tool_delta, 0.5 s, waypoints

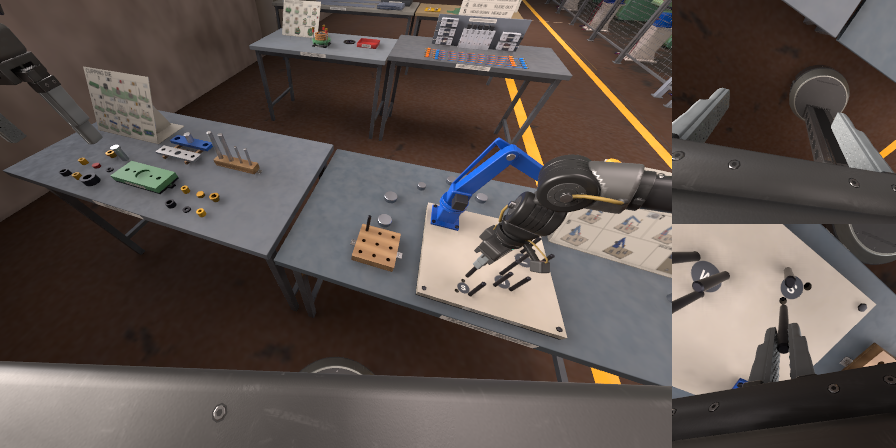R 401 556 293, -1 100 0, -88 -1 -48, 11. L -423 180 308, 0 100 0, 100 0 -3, 110. Base. Head 2 52. Camera 672, 0 79 61, 100 0 0

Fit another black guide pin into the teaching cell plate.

R501500512500500500489 L500500500 B500500500
